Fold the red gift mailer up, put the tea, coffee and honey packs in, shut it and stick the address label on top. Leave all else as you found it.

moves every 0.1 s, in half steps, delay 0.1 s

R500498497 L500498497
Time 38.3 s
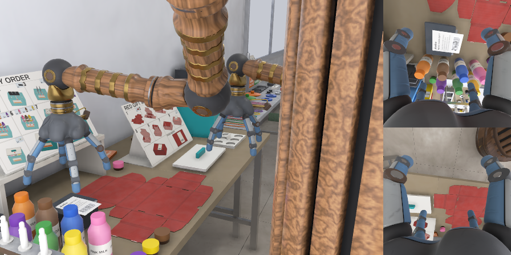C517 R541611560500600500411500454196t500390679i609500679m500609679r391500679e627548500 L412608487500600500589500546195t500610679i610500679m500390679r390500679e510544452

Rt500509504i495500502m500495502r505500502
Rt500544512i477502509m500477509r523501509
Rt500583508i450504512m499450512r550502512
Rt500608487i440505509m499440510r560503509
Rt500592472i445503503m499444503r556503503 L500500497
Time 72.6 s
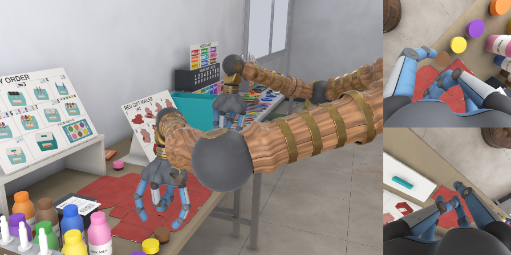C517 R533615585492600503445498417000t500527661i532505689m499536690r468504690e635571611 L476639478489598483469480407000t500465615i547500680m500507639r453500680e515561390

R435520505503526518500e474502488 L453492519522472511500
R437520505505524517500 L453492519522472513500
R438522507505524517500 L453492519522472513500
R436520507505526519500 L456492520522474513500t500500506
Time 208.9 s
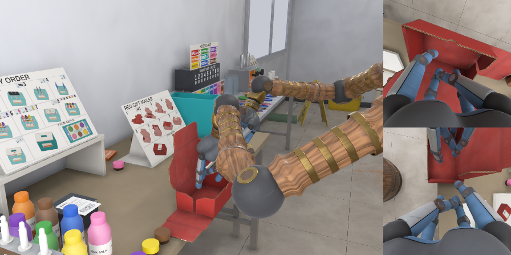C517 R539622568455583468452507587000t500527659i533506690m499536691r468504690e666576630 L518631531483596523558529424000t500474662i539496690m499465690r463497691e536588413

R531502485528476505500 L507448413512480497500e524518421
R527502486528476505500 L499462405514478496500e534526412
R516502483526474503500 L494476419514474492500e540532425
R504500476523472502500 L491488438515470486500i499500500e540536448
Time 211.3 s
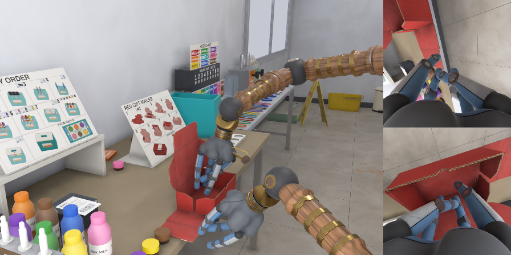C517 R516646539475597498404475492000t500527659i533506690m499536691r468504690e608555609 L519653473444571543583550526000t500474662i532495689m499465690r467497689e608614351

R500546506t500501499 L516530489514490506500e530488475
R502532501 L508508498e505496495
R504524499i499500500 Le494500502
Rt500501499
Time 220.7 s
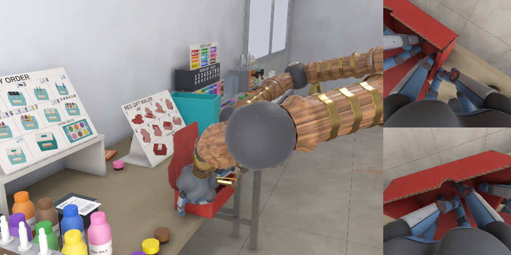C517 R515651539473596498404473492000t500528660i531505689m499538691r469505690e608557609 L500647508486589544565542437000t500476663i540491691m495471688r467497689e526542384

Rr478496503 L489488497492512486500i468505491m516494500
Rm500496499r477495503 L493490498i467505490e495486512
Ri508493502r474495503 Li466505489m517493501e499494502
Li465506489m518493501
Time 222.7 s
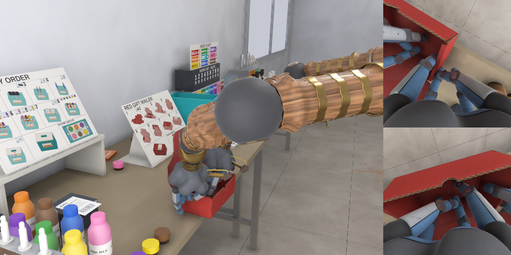C517 R515651539473596498404473492000t500527660i534504690m499536690r462504690e608556609 L499646509495591540566533433000t500476662i534495690m496473687r467497689e524538388

Ri504496501r491492502 L513500494498474507500e499494498
Ri504496501r492492502 L515500494498472507500t500499498m529512494e499502504
Ri506496501r495492501 L515504494501476510500t500499498i459506481e502514499
Ri504496501 L513508494502480514500i460506482m528512493e506530490
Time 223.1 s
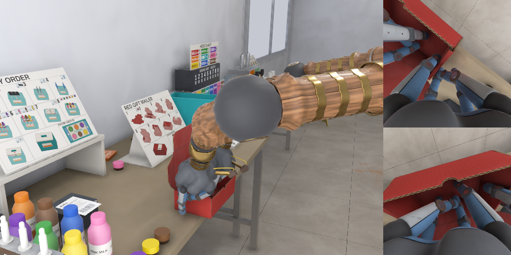C517 R515651539473596498404473492000t500527660i533504690m499536690r463504691e608556609 L501645509483591537578535448000t500477663i529496689m498472688r467497689e524539389

Rr494492501 L512514491505486519500i462505482m528512493e511546480
Ri504497501r496492501 L511520489509496526500i463505483e519560470
Rm500498499 L509526489510500530500t500498498i465505484e525574464
Rr496491500 L509530489510502530500e530582467
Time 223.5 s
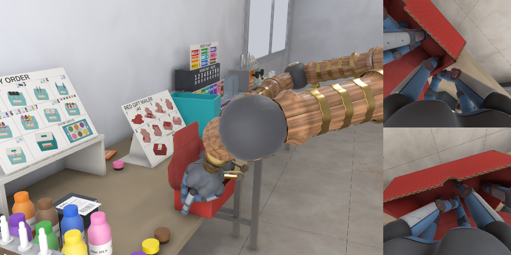C517 R515651539473596498404473492000t500528660i534505690m499536690r464504691e608556609 L503647509466585540575551458000t500477662i527494688m499471688r467497689e528551383

Rm500499500r493491501 L504524491500510521500i466508485e510530491
Ri502497501m500501500r495491500 L493516491483522507500i467510486m528513492e480452524
Rr498491500 L488508493473528499500i467512486e464408549
Ri504497501m500499500 L486508495470530496500i467513486e464398564
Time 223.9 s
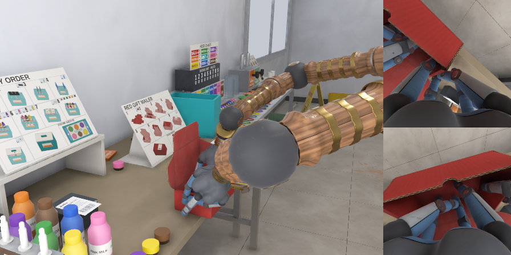C517 R515651539473596499404473492000t500528659i533505690m499537690r462504691e608556609 L502647509460581543565558450000t500477662i530490689m498471688r467497689e526546385

Ri505497501m500501500r501491499 L486508495469532494500m529512493e469400575
Rt500502499i504497501m500500501r501491499 L486508494467532494500i466514486e474400578
Rm500498500e498510494 L487504497473526491500t500498497i467515486e481414576
Rr499491500 L489500499478518487500t500498497i466516486e487430568
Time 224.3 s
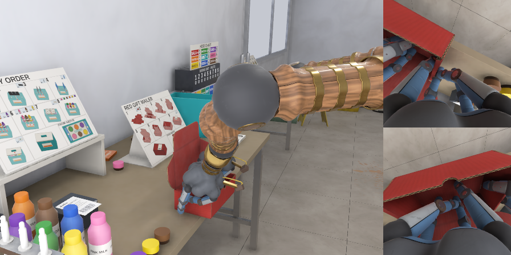C517 R515651539473596498404473492000t500528659i533505690m499539691r462504690e608556609 L500647508471589535554545429000t500478663i532489689m499475687r467497689e522527396

Rm500493499r500491500 L490498501481514484500t500498496i464517486m528508496
Rt500501499i503497500m500494499r501491500 L492494500481512484500
Rr502491500 L496494499484510488500t500497495i463518486m528506496
Rt500501499m500496499 Li462519485m527509494
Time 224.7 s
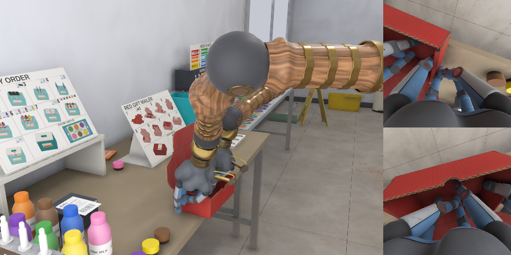C517 R515651540473596499404473492000t500528660i534506690m499538691r464504690e608556609 L498646508483595528554532422000t500482664i534490690m500476688r467497689e521519404

Rt500501499i501496499m500496499 L501498498t500495494i461520485m527507495
Ri503496500r503491500 Lt500495494i461520484m527505495
Ri504496500m500495499r504491500 Lt500495493i460521484m527503496
Ri505496499m500496499r506491499 Lt500495493m527501497
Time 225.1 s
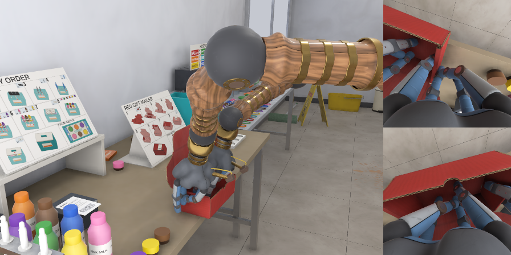C517 R515651540473596500404473492000t500528660i531505690m499537691r464504690e608555609 L498646508484595526554531421000t500484664i535491690m500478688r467497689e521519405

Rt500500499i506496499r508491499 Li459521483
R507502502493504498500i508496500r509491498 L503500495498504499500t500494493i459522483m527499498
R507472504491510496500t500502498i505496499m500497499 L503502495501500496500i459521482m527496498
R501458502487520497500t500501499i501500500r499496500 L503502495503498495500t500494494i460520482m527494499
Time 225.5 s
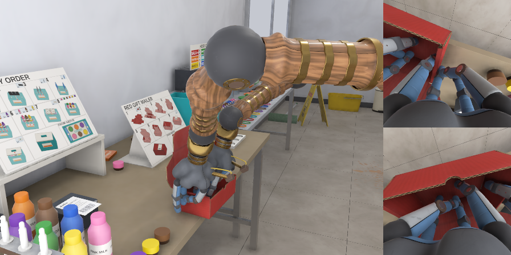C517 R516650540474596498404474494000t500528659i537502689m500535690r472497689e609556610 L498646508485595527555530422000t500485663i530497689m501477688r467497689e521519404

R496460501483528498500t500501499i498503501r497505501 L505502495505498495500m526494499
R494472502481532499500i499503502m497499499r496508501e513510509 L507504494505496495500i467515484m526493499
R492476502479534499500t500500499i496502500r497507500e512512507 L505506495505496495500i468514485m526492499e502512493
R492474502479534499500i494501499m497499499r498504500 L505506495505496495500t500494495i469514486m526492499
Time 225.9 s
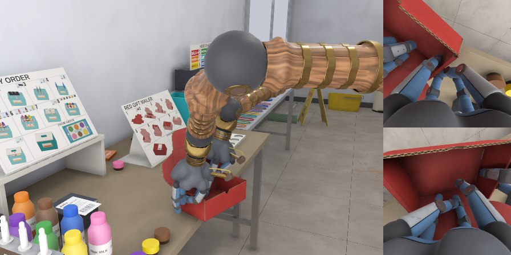C517 R515643539474596491404476516000t500528660i538504691m501532689r470501690e612557612 L498646508488594531560532427000t500485663i527498688m501476688r467497689e521521401

R493474504481536499500m496500500 L504508493505496495500t500494496i470514486m525490499
R492476502481536499500m496502500 L505508495503498497500t500494495i471513487m525489499
R492478500481534499500 Li472513488m524488499
R492478500479534500500t500499500m496503501e511516503 Lt500493493i473513488m524488499
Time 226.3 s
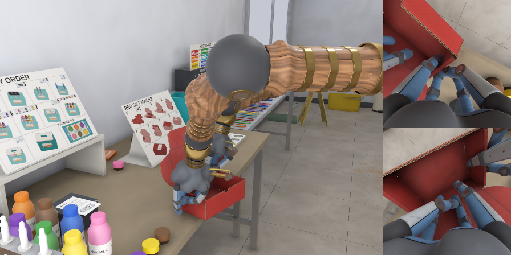C517 R513638538472595484411481543000t500527659i532505690m501531688r468503690e615561613 L498646508489593534564533431000t500485664i527497688m501475689r467497689e521522399

R491480498479534498500m496502501e511518501 Lt500493495i474512489m524487499
R490484494479534498500m496502501e510526497 Lt500495496i474512489m523486499
R489490489479534498500m496502500e509530493 Lt500494495i475512490m523485499
R488492487479532498500m497502500 Li476512490m522485498
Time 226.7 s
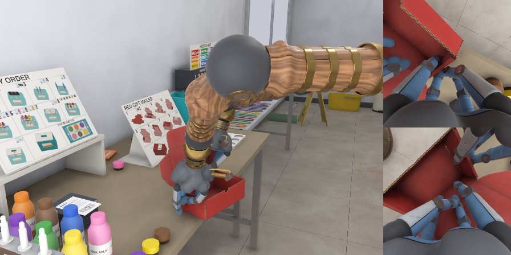C517 R511635536469592477425491565000t500526660i532505690m499531688r468503690e618566613 L498646508489594534564533431000t500484664i527497688m501474689r467497689e521522399

R486494485479532498500 Li477511490m522485498
R487496483479532498500m499504501 Lt500496498i477511491m521488498
R487494483479532498500 Lt500497500i478511491m521489499
R489494482479530498500m500504501e505530488 Lt500496500i479510492m520489500
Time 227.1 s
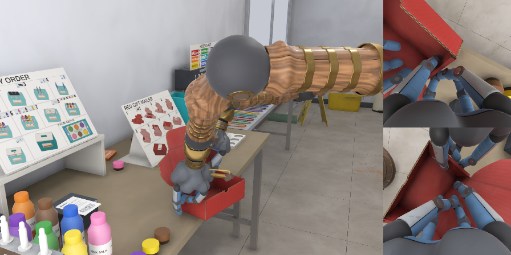C517 R508634532465589471442504581000t500526659i532505690m497532688r468503690e619573611 L498646508489594533564532430000t500478659i528497688m502470686r467497689e521522399

R489494482479530498500e505528488 Lt500496500i480510492m519490501
R489494482477532498500t500501500m501499500e506532486 Li481509493m519493501
R488494480477530498500m502497500 Lt500497499i482509493m518494502
R485500477483522498500m502495499 Li483509494m518495502
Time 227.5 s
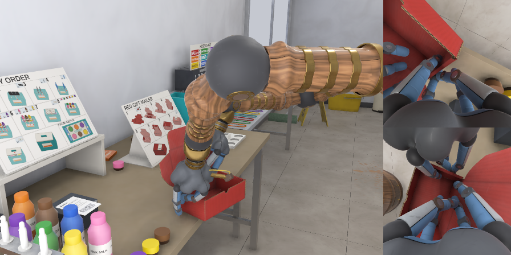C517 R505633528460585466463519591000t500526660i532505690m497533689r468504690e621579609 L498646508489594533564532430000t500474659i527497688m502469686r467497689e521522399

R480506472492512500500m502496499 Li484508494m517495502
R483508476m502495500 Lm516497501
R489506484498502501500m502495499 Lt500499499i485507495m515497500
R495502491t500500499m503495499 Lm513495500
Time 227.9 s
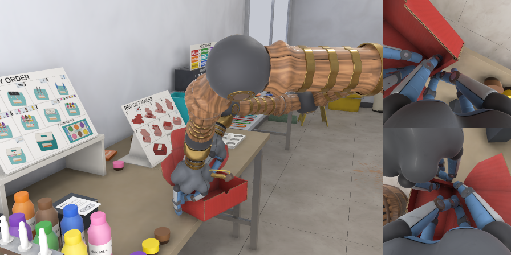C517 R501634523457583465471524593000t500526661i532505690m498533690r468504690e618582605 L498646508489594533564532430000t500474661i528497688m504469689r467497689e521522399

Rt500500499m503495499 Li486506496m513494500
Lt500499499i487505496m512493501
Rm503497498 Li488505496m511493501
Lt500499499i487504496m510494501
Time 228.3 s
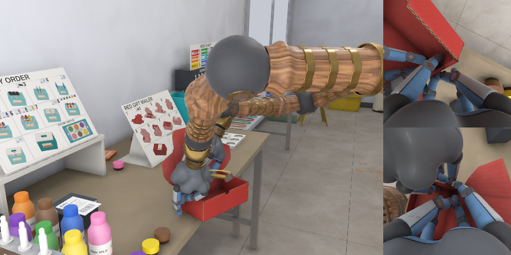C517 R501634522457583465472525593000t500524661i532505690m499532690r468504690e618582604 L498647508489594533564532430000t500474661i528497689m504466690r467497689e521522399

Li488504496m509497500
Rm502499499 Li489504496m508498500
Rm502500500 L501502498i489503496m507499500
L503502497501498496500t500498499i491503497m506500500
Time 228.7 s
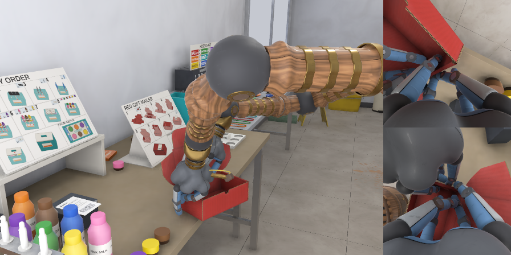C517 R501634522457583464472525593000t500525660i532505690m499530688r468504690e618582604 L499646508489594534563532430000t500474661i528497689m504465690r467497689e521522399

Rm502499500 L505502496505486488500i492503497m505501500
Rm502498499 L505500496510476483500i493503498
Rm501496499 L507500496513474480500i495502498m504503500
R511496501502498499500m501496499 L505496496512476482500
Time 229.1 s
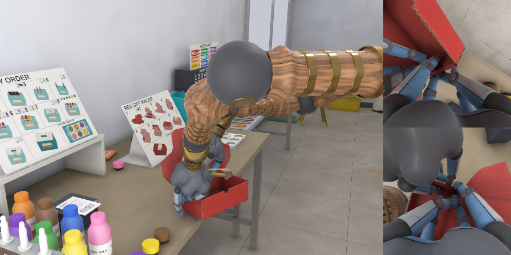C517 R501634522457583464472525593000t500525660i532505690m500530688r468504690e618582604 L499646508494592538575529440000t500474661i526498688m505463691r467497689e522527393

R529494498504496501500m501496499e505492511 L506492498505482488500t500499499i497500499m502503500e502510491
R541492499511492501500m501494498 L504486501502488493500i497499499m501503500e501496498
R538496504519486501500m500503500 L505482503501492496500m500504499
R527498509527480501500m500507501 L504486499499494498500t500499499i500498500m499505499
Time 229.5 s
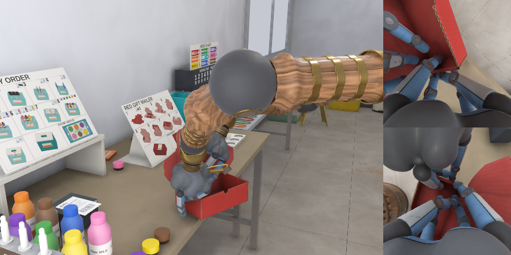C517 R506633522458585468467519593000t500525660i532505690m499529688r468504690e619579608 L500645508496591541584525451000t500474661i524498687m506462691r467497689e523527391

R523502508529478500500m500509502 Lt500499499i501498500m498504499
R521502509529480500500t500501499m500503501 Li502497501m497505499
R523502508529480500500t500502499e475458501 L502498501i507498502m496504499
R523500508529480500500 Li507499502m496503500
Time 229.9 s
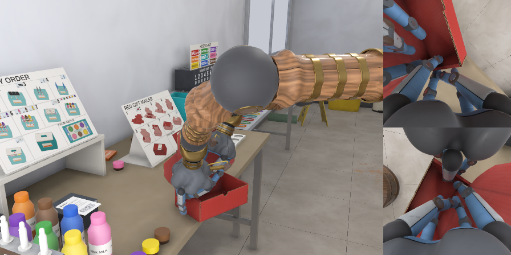C517 R511634524461590480453499588000t500526659i532505690m499537689r468504690e615571609 L500644508496591541585524453000t500474661i526495688m504465690r467497689e523526391

R524502510529480500500t500502499m500498500 Lm496502500
R524502510529480500500t500502499m500498500 Lm496501500
R524500510529480500500t500503498m500496500 Lm496506498
R523504508529478498500t500502499m500499500e476464494 Lt500499499m496507498
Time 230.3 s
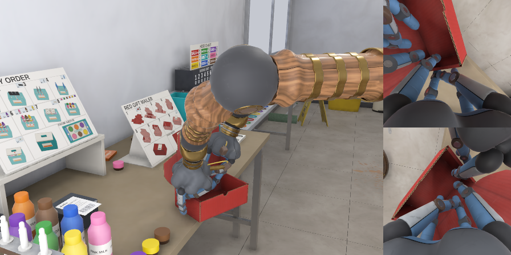C517 R516635527462592495440480578000t500528659i532505690m499535689r468504690e611564609 L500643508496591541585524453000t500475662i531495689m502462691r467497689e523526391

R519506507526476497500e473462491 Lm497508498
R512508507523476494500e472462489 Lt500499498m497508497
R510510506522474490500m500494499e471468483 Lt500499498
R508512506522474490500e472474481 Lm497504497
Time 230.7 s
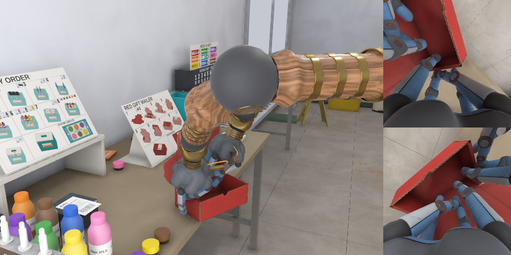C517 R519637529465593506427468560000t500528659i532505690m499536690r468504690e606556607 L500643508496591541585524453000t500476662i531495689m502466690r467497689e523526391

R508514506522474488500e471476479 Lt500499499m497497500
R506514507520474488500m500498500e474476480 Lt500499499m498499499
R506512507520474488500
R508512506520474488500m500499500 Lt500498499m499501500
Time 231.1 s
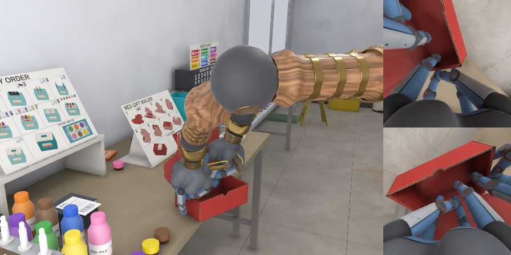C517 R520640531470595514414467539000t500528659i532505690m499536690r468504690e600550603 L500643508496591541585524453000t500475661i531495689m500467688r467497689e523526391

R508512506522474490500t500501499m500497499 Lt500498499m499503500
R508514506522474490500 Lt500497499
R507514504520474488500m500498499 Lt500498499m500502500
R505514509518478489500e479486477 Lt500499499m500500501
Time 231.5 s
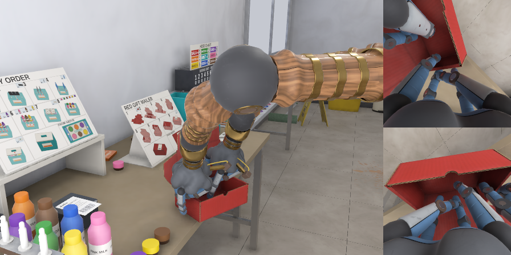C517 R522643532474594524406470515000t500528659i532505690m499536690r468504690e595546597 L500643508496591541585524453000t500473661i531495689m499467689r467497689e523526391

R496522516513486494500e485494481 Lm500501500
R490522517506492498500m500494499 Lm500501500
R494512510t500501499
hold
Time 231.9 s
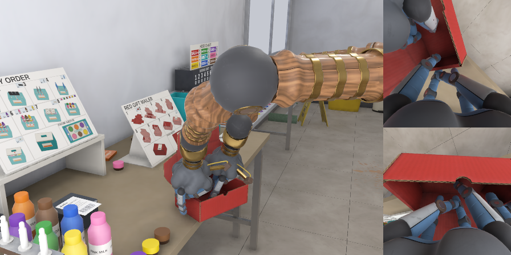C517 R520648535476593529404474503000t500528659i532505690m499535690r468504690e593546595 L500644508496591541585524453000t500474661i531495689m499466690r467497689e523526391

Rm500499500
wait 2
Rm500499500
R505498503 Lt500498499m500502500
hold
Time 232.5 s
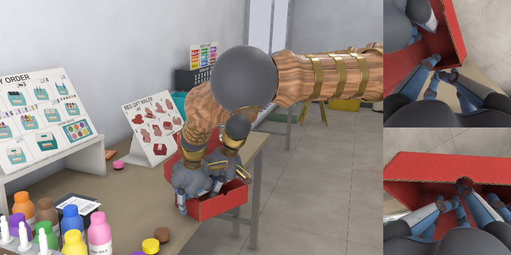C517 R520648535476593528404474504000t500528659i532505690m499537690r468504690e593546596 L500643508496591541585524453000t500474661i531495689m499465690r467497689e523526391

hold
Rm500497499 L502496499t500499499m500504499
hold
hold
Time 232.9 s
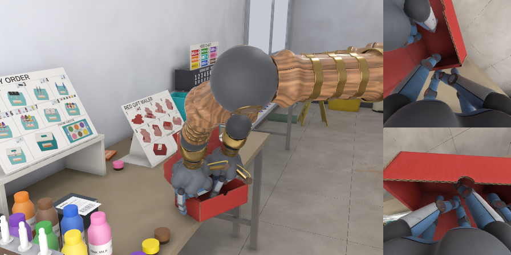C517 R520648535476593528404474504000t500528659i532505690m499536690r468504690e594546596 L500643508496591541585525453000t500473661i531495689m499465690r467497689e523526391

Rm500499500 L502482501t500499500
L502462499
R499498502500502500500 L501450498
R495498505500506500500t500502499 L501450498t500497497e503476495
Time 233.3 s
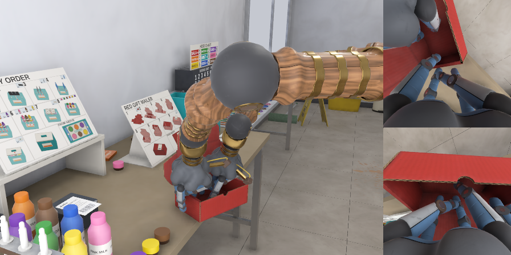C517 R520648535476593528404474504000t500528659i532505690m499537690r468504690e593546596 L500638507496591541585525453000t500473662i531495689m499465690r467497689e524522389

R493498506500508500500m500497500 L487452489500498494500t500499498m500502500e504486491
R493500506500506500500 L471454479502494485500t500498498e508502475
R482500511500496500500t500501499m500496499 L463460473503490482500t500499498
R467498517500482500500t500501499m500495499 L464468475503484482500t500496496
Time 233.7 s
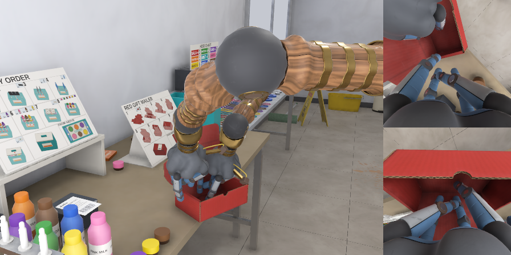C517 R518648536477593529404474508000t500529660i532505690m499538691r468504690e593547595 L496628504501591541588519456000t500473661i532495689m499464691r467497689e526520384

R458496522500474500500m500494498e501488504 L466478480506478484500t500500499m500504499
R456498520501472502500t500500499m500496499e501486504 L472490487506472484500t500495495
R455498518501472502500 L474498488506470486500
R455498518500472500500t500498501m500499500 L476496488506468486500t500497497
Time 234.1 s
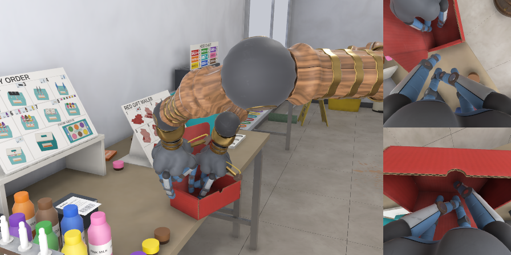C517 R508648540472593525404474489000t500528659i532505690m499536690r468503690e593544595 L488624500505589546596509473000t500473660i532495689m499464690r467497689e527523379

R457498518498472501500t500496504 L473496487505468486500t500498498m500503499e502510493
R457496518499472502500t500502498 L474496488505468486500e501510496
R455496518499476502500m500498499 L475496490506470486500t500498498e503510495
R455498518501480502500t500507494m500497499e493504491 L476496488506470486500m500501500e500510494
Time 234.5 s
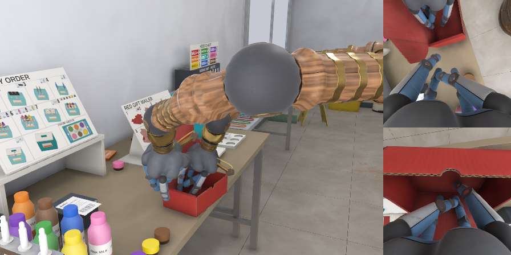C517 R498648544468593518408474470000t500527661i532505690m499536690r468503690e593543596 L482624497503586550600499497000t500473660i532495689m499465690r467497689e528524377

R458500520500488500500t500503498m500498500e489506484 L476496488505468486500
R458494520t500498503m500500501e488504480 L474492488505468488500
R480500510491506498500t500501499m500498500e495516489 L476498488507470488500
R501494502482516497500t500502498m500494499e505518503 L476496490507470488500
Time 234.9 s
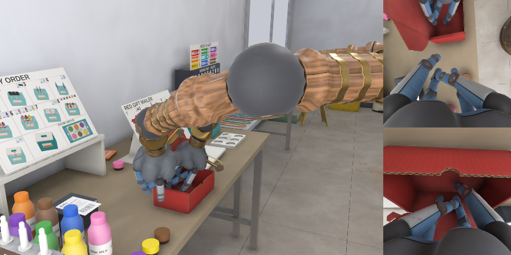C517 R488648548467593515410474464000t500527661i532505690m499538691r468504690e592544594 L476623495499584554597488520000t500473660i532495689m499464690r467497689e529525374

R514494496478520496500m500496499 L486496494504480491500m500503499
R515494494478520496500t500501499m500495499
R515494494478518496500m500496499
R511494495480516495500 Lt500498498m500501500
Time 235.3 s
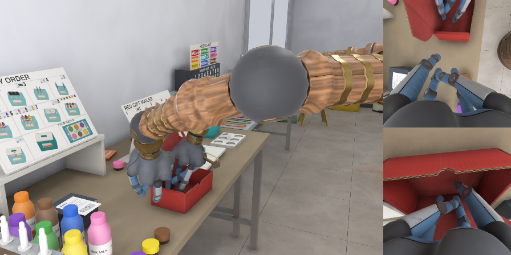C517 R490647546472596505405473481000t500528660i532505690m499537691r468504690e595547597 L473623494498583556593482531000t500472660i532495689m499465690r467497689e529525374

R510496497487512497500t500500499 Lm500501500
R508498498491506498500
hold
Rt500506495 Lt500497498
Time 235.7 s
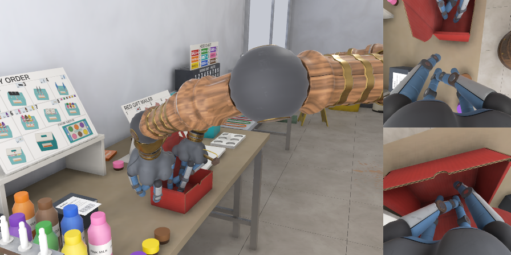C517 R492647545474597498404474491000t500527661i532505690m499536690r468504690e597549599 L473623493498583556593482531000t500472660i532495689m499464690r467497689e529525374

Rt500503498
hold
R504498501500502500500t500500499 L499498502t500499499
R510510508500506500500t500500499e499504498 L471496524503502497500t500499499
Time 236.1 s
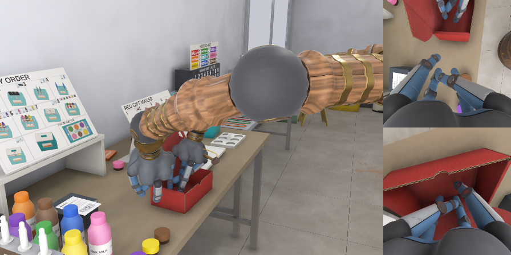C517 R492647545474597498404474491000t500528660i532505690m499536690r468504690e597549599 L473623494498583556593482531000t500471660i532495689m499463690r467497689e529525374

R517526516500510500500e505510503 L439496550509506493500
R512532515500510500500t500504497 L431498567508504492500
R506530507t500503497 L443498572506498492500
R504524501t500503497 L482496563
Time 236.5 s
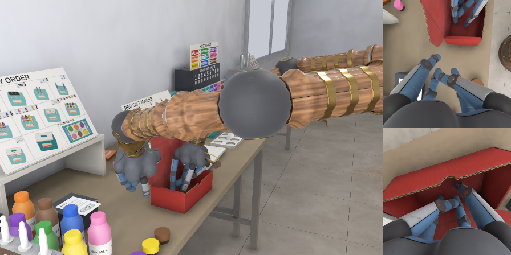C517 R494651548474597499403474497000t500528660i532505690m499536690r469504689e598551600 L461623505504580560593475527000t500472660i532495689m499463690r467497689e524537389

Rt500503497 L523498547e493496529
Rt500501499i500499500m500497499 L547500518501498502500e502484491
Rr498498501 L551500490e506486469
Rt500502498m500498499r498498501 L552504477e512484459
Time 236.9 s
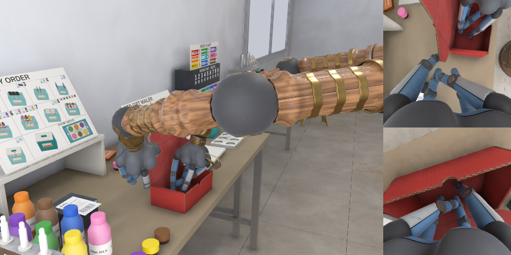C517 R494651548474596499404474497000t500528660i532507689m499536690r469505689e598551600 L466623512503579561592474528000t500472660i532495689m499463690r467497689e524535388

Rt500502498i500498500m500499500r497497501 L553504483
Rt500501498m500499500r496496501 L557504497
Ri501498500m500499500 L557504511i498503500
Rt500500499m500499500 L547498527499500498500i497505500
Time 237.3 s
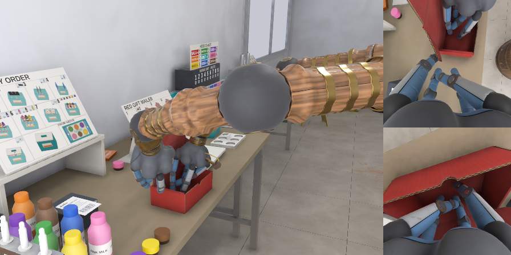C517 R494651548474596500404474497000t500528659i531506689m499537690r470505690e598551600 L477624509503579561592475529000t500472660i534491690m499463690r467497689e526531383

L532492535501498496500e491484521
Rt500501500 L521492530501496496500i497506500e493486521
Rt500502499i500498500m500497499 L514494519i499507500
Rt500502499r495496500 L507496511
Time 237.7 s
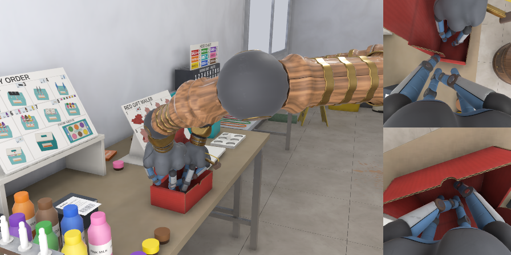C517 R494651548474596500404474497000t500527660i532506689m499537690r470504690e598551599 L483623515503579561591472531000t500472660i530493689m499463690r467497689e525527386

Rt500502499i499498500m500497500 Li501505500
Rm500498500 Li503504500
Rr497496500 L501498502i503503501
Rt500501499m500495499r500496500 L501498504i504502501
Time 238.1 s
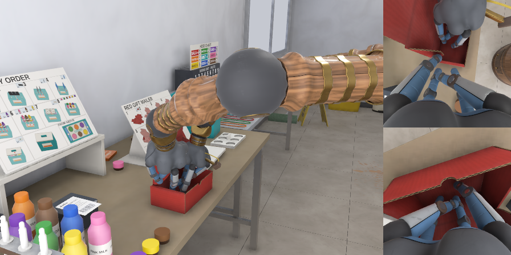C517 R494651548474596499404474497000t500528660i531505689m499537691r468504689e598551600 L484623516503579561591472531000t500472660i529496689m499463690r467497689e524527386

Ri500498501m500495499r499496500 L500492521499496496500
L496486545498490492500i503502501
Rm500496499 L489484559500490492500i504501501
Rt500500499i502498500 L480486557500490492500
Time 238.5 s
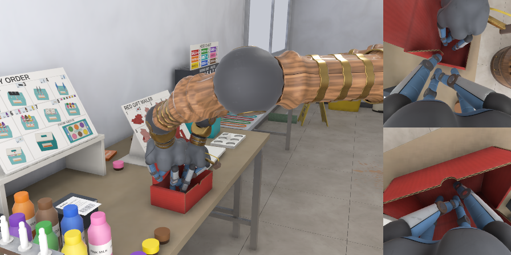C517 R494651548474596499404474497000t500528660i530505690m499537691r468504688e598551600 L483621522503579561588469535000t500472660i530496689m499463690r467497689e522526393

Rr500495501 L474492549500490492500i505500501
Rt500503497i494498498m500497499 L470498541500490494500e489514551
Ri503498500r497495502 L469504540500492494500i507499501e491514552
Ri507498501r499495501 L471506537499492496500e493518552
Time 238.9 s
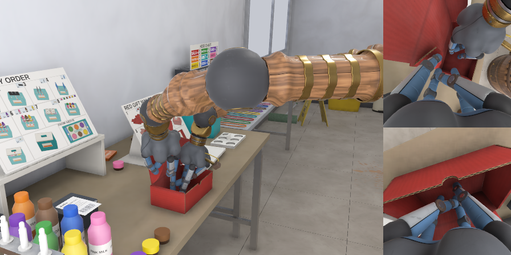C517 R494651548474596501404474497000t500528660i523504688m499535690r471504688e598551599 L477620532504579561584464541000t500472660i529497689m499463690r467497689e520528404

Rt500504496i510500502m500499500r496495502 L480504526499494498500i507498501e495514535
Rt500500499i511501502r493494502e500522494 Li507498502e498510515
Ri512501502r492494502 Li506498502
Ri513501502m500499500 Li507497502
